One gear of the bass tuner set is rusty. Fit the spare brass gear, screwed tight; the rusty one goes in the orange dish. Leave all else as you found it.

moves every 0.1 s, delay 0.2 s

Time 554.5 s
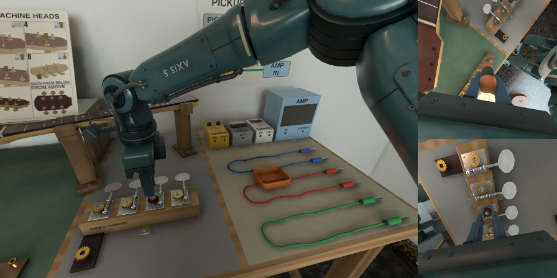C529 R468573323500600500478500597020e535493300 L397529290523597505559490420029e374511221

R500513500
R500511499
R500508499
hold
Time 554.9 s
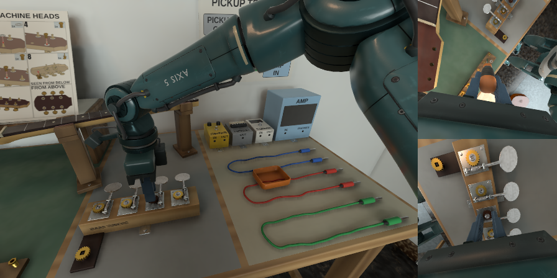C529 R469578324500600500478500597020e534494301 L397529290523597505559490420029e374511221

hold
R500501500500500500495
hold
R500501500500501500495
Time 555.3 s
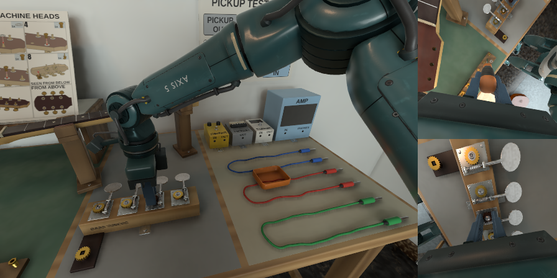C529 R468579323500600500478500597020e534495301 L397529290523597505559490420029e374511222

hold
R500501500500500500497
hold
R500501500500500500497
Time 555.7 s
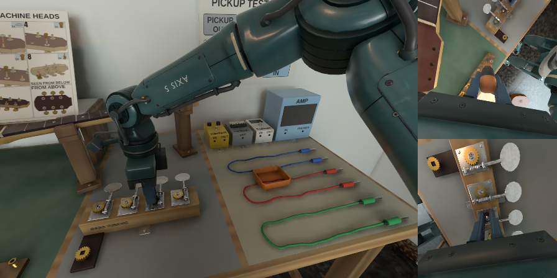C529 R468579323500600500478500598011e534495301 L397529290523597505559490420029e374511222

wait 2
R500496499
R501491495
R504488481
R507491466e508481484
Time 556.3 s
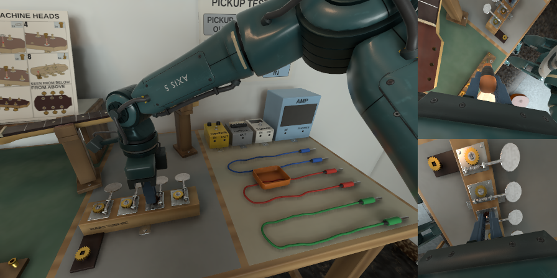C529 R469578323500600500478500598011e534494300 L397529290523597505559490420029e374511221

R509503458e505482483
R510518459e499488488
R507531473e492499497
R503536486e487507503
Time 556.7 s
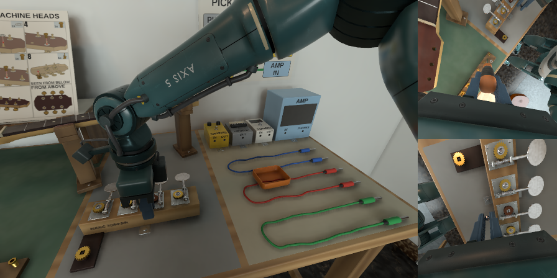C529 R472579307500600501478499598011e536487295 L397529290523597505559490420029e374511222

R501529495e488510505
R501517499e493507503
R500507500e497503501
hold
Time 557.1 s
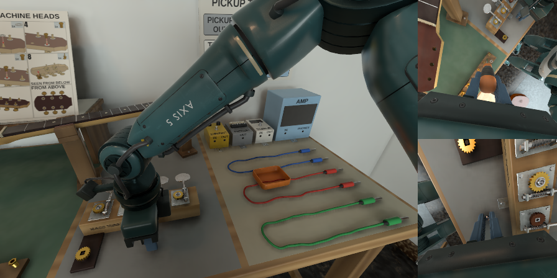C529 R473590304500600500478500598011e532490295 L397529290523597505559490420029e374511221

R500500500
hold
R500500500500500500509
hold
hold
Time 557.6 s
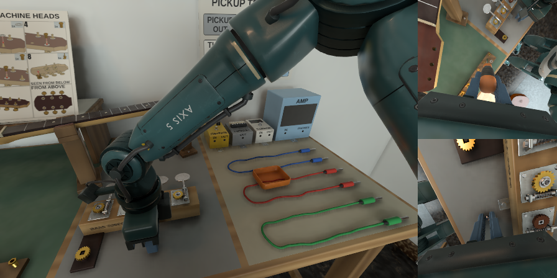C529 R473591304500600500478500598014e532490295 L397529290523597505559490420029e374511221

hold
R500499500500500500512
R500496500
R500490501
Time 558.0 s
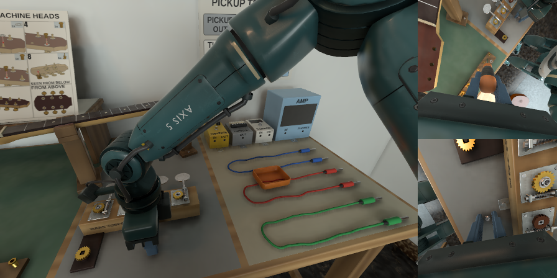C529 R473591304500600500478500598029e531490295 L397529290523597505559490420029e374511221

R500482501
R499474504
R498468512
R496467522
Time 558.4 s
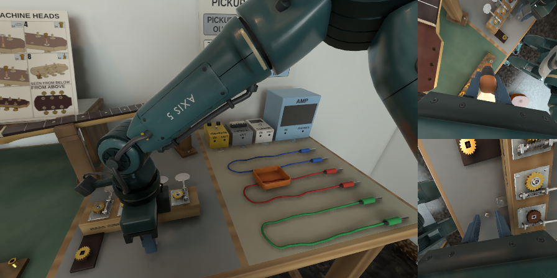C529 R473584304500600500478500598032e535488295 L397529290523597505559490420029e374511221

R493478533
R491492540e494514512
R493507535e489516512
R495514525
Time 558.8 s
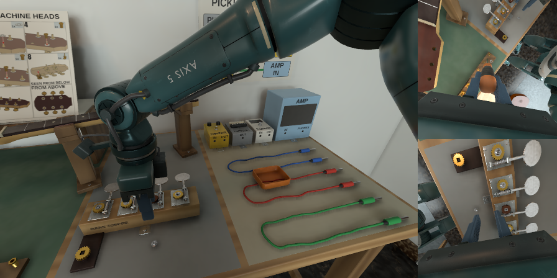C529 R470575317500600500478500598032e536490298 L397529290523597505559490420029e374511221

R498515513
R499512504
R500507500
hold
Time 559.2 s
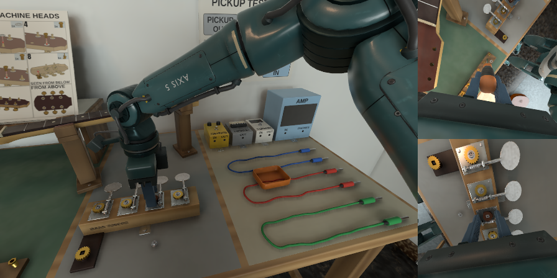C529 R469580324500600500478500598032e534495301 L397529290523597505559490420029e374511221

hold
R500500500500500500495
hold
R500500500500500500495
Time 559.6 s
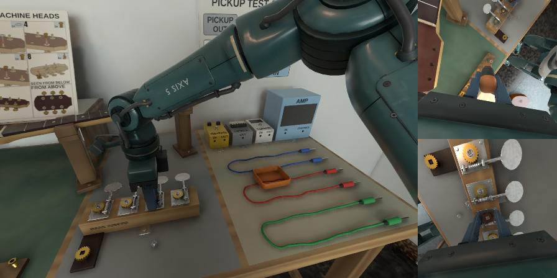C529 R469581323500600500478500598027e534495301 L397529290523597505559490420029e374511221

hold
R500500500500500500495
hold
R500500500500500500495
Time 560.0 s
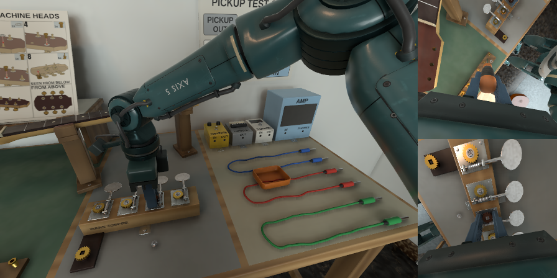C529 R469581323500600500478500598023e534495301 L397529290523597505559490420029e374511221

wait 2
R500496500
R501491500
R507483503
R517479507
R531483513
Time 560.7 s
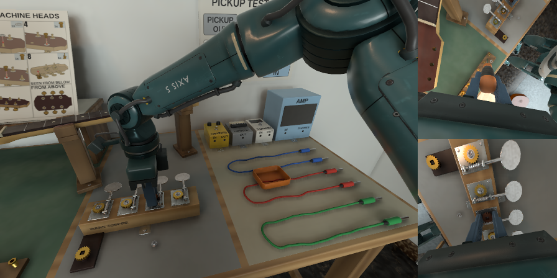C529 R469578324500600500478500598022e535494301 L397529290523597505559490420029e374511221

R543492517e541498508
R550499519e549506513
R551502519e551512513
R550503519e550517512
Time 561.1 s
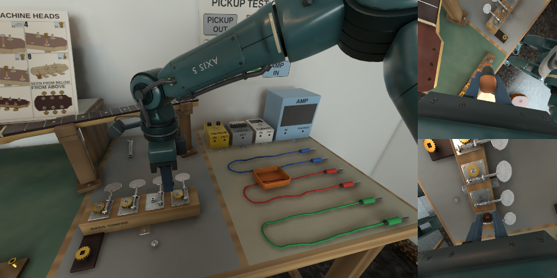C529 R483573329499600500478500598022e552493303 L397529290523597505559490420029e374511221

R550503520e547516507
R550503520e547519505
R551503520e545519501
R550503520e543522499
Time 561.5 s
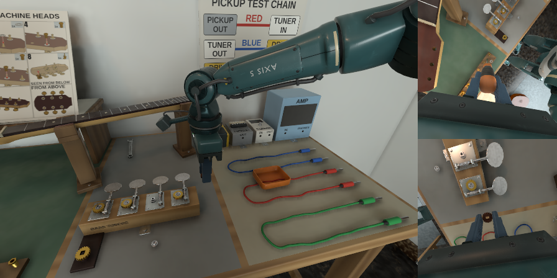C529 R504574337500600500478500598022e572499307 L397529290523597505559490420029e374511221

R550503520e539519496
R550503520e535517493
R550504519e534520493
R548508518500500499500e530521493
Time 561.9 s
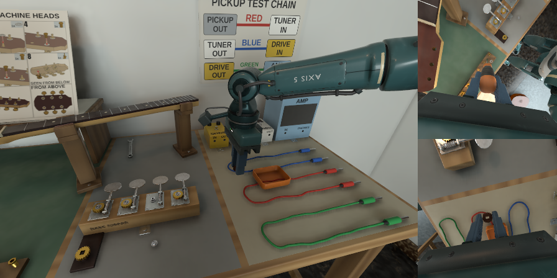C529 R525575346499600500478500598022e589508305 L397529290523597505559490420029e374511221

R544512517
R532514512
R519513508e510512498
R508508504e506510500
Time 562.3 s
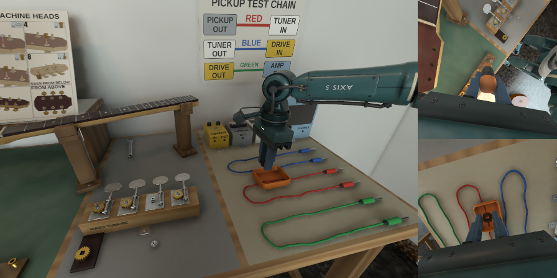C529 R544579353500600500478500598022e599515303 L397529290523597505559490420029e374511221

R503503501e504508501
hold
hold
hold
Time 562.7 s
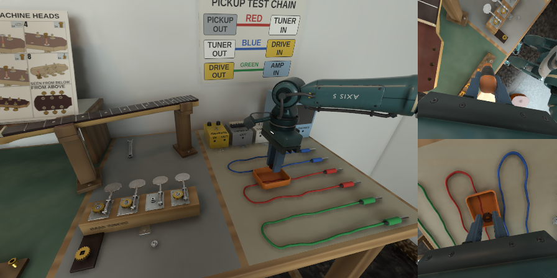C529 R547582354500600500478500598022e601518303 L397529290523597505559490420029e374511221

R499505498
R498511496
R499517496
R499519498
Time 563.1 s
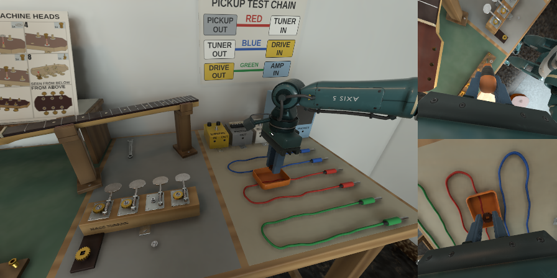C529 R547584354500600500478500598022e601519303 L397529290523597505559490420029e374511221

R500515499
R500510499500500500510
R500505499500500500508
R500502500
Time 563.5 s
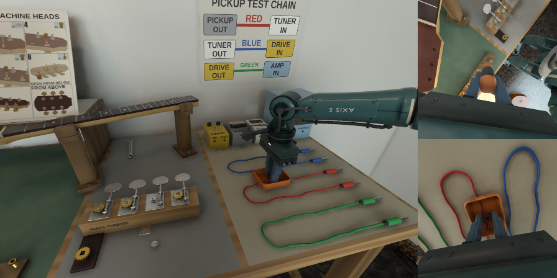C529 R547590353500600500478500598028e601522304 L397529290523597505559490420029e374511221

hold
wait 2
R500490500
R499479500
R492465496
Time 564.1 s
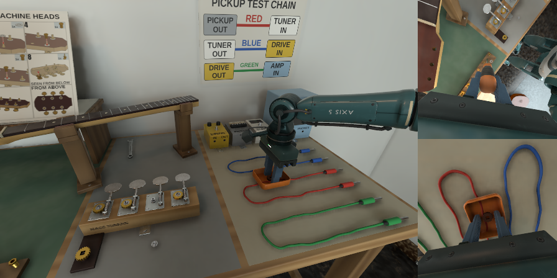C529 R547591353500600500478500598030e602521304 L397529290523597505559490420029e374511221

R483461491500500500503
R468469483e485481502
R456484477e478482507
R448494473e473485510
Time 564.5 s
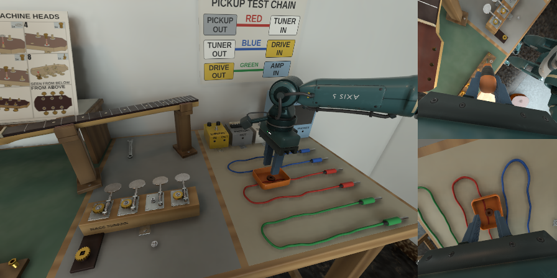C529 R542577351500600500478500598033e599516303 L397529290523597505559490420029e374511222

R447499473e470488512
R448501472e467489512
R447500471e464488511
R448500472500500501500e461489509
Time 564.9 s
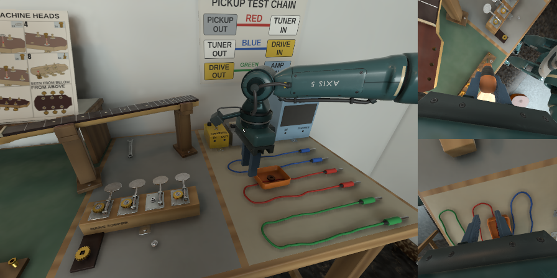C529 R521574339501600500478500598033e586509308 L397529290523597505559490420029e374510221

R447500472
R448500473
R447500472
R448501473
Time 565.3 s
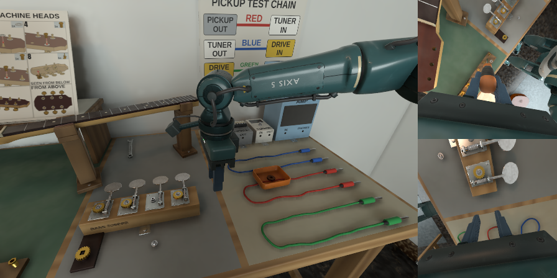C529 R499574328501600500478500598033e569505311 L397529290523597505559490420029e374510222

R448501472e450494498
R448500473
R447499472
R448500472
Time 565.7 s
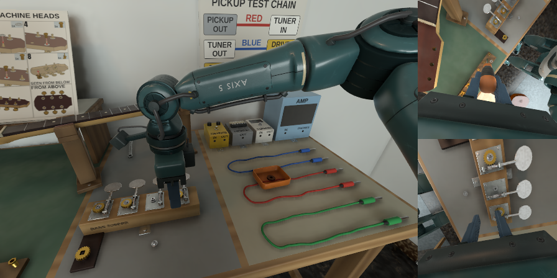C529 R478574316501600500478500598033e548503311 L397529290523597505559490420029e374510221

R448501472
R448504473
R452507475
R463509480
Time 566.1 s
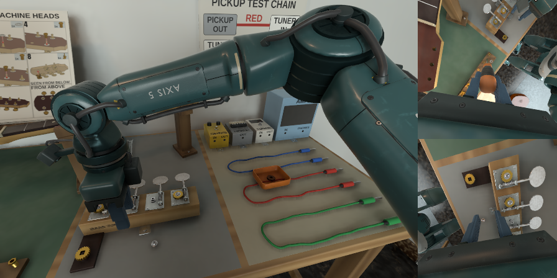C529 R456574304501600500478500598033e527506306 L397529290523597505559490420029e374510222

R476509487e476506489
R488507495
R496503499
hold
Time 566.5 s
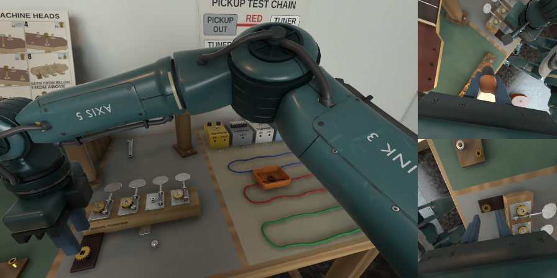C529 R442578297501600500478500598033e515509301 L397529290523597505559490420029e374511221

hold
hold
R500506500
R500512500
R501518499
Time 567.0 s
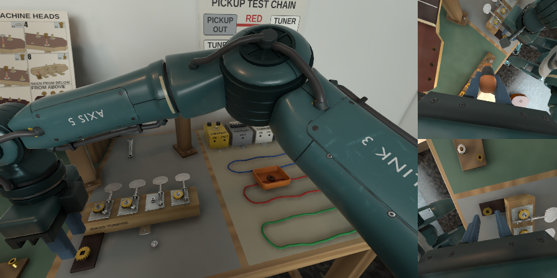C529 R442579297500600500478500598033e515509301 L397529290523597505559490420029e374511221

R501518500
R500515500
R500510500
hold
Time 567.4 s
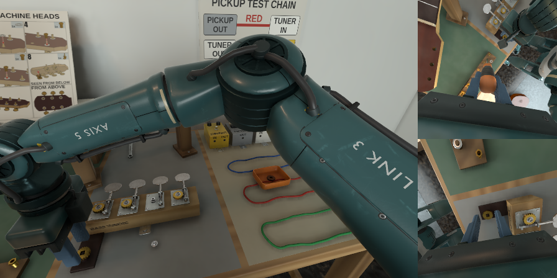C529 R442586297500600500478500598033e514512302 L397529290523597505559490420029e374511221

hold
R500500500
R500500500500500500495
hold
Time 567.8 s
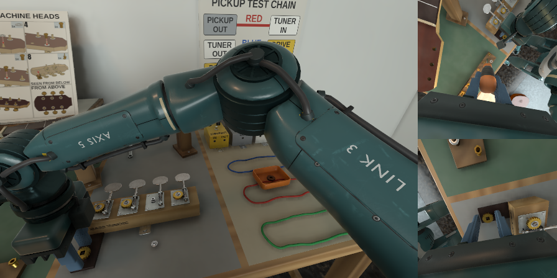C529 R442587297500600500478500598033e514513303 L397529290523597505559490420029e374511221

R500500500500500500495
hold
R500500500500500500495
hold
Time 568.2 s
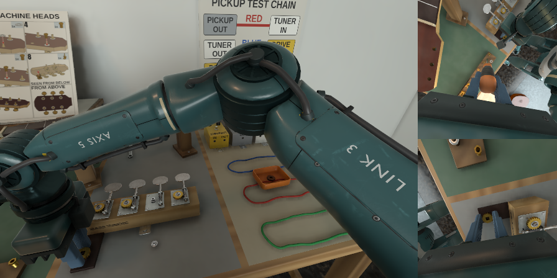C529 R442587297500600500478500598024e514513303 L397529290523597505559490420029e374511221

R500500500500500500495
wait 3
R500495500
R501488501
R504476505
R509468510
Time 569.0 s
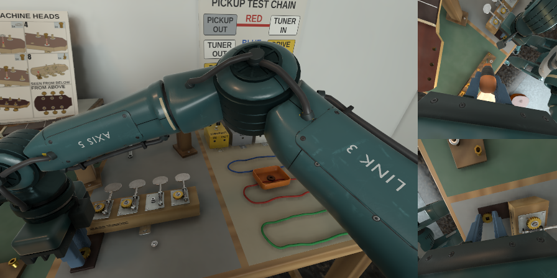C529 R442586297500600500478500598023e515512302 L397529290523597505559490420029e374511221

R521470521
R532479532
R540490539
R541498541e539497515
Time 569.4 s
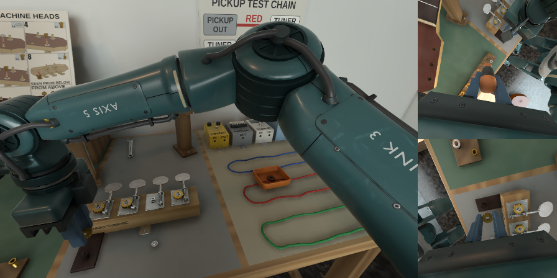C529 R448575303500600500478500598023e524507306 L397529290523597505559490420029e374511222

R539504539e536501513
R534507533e530503510
R523511522
R511511510
